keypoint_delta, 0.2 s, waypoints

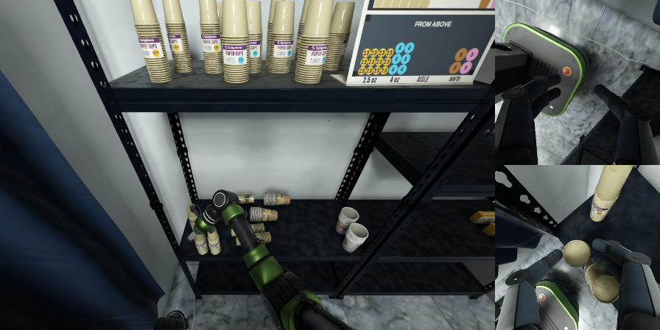R -208 716 456, -40 88 26, 57 1 82, 44, tips 0 -31 145, 12 30 146, -12 31 146. L -230 900 122, 3 97 -25, -34 24 91, 49, tips 0 34 146, 12 -32 146, -12 -33 146. Base. Head 0 38. Camera 1437, 0 62 79, 100 0 0

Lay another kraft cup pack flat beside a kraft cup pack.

R504463499496501497502501504t500500500i500499500m500500500 L500500500498501504501499496t500499500i500500500m500501500 B500500500
